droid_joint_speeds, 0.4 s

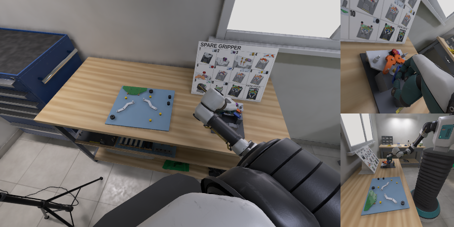R joints -8 36 106 -7 -101 94, 314 -515 874, -3 -10 -99, -2 -99 10, 0, tips 18 36 106, 19 53 108, 7 45 63, -10 42 56, -22 42 51. Torso joints 400. Base. Head -31 53. Camera 59 -44 1494, 51 -31 -80, -52 -85 0

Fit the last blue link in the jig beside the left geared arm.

[-0.01, -0.01, -0.04, -0.01, 0.04, 0.01, 1.00, 0.000, 0.000, 0.000, 0.000, 0.000, 0.000, 0.000, 0.000, 0.000, 0.000, 0.000, 0.000, 0.000, 0.000, 0.000, 0.000, 0.000, 0.000, 0.000, 0.00, 0.00]
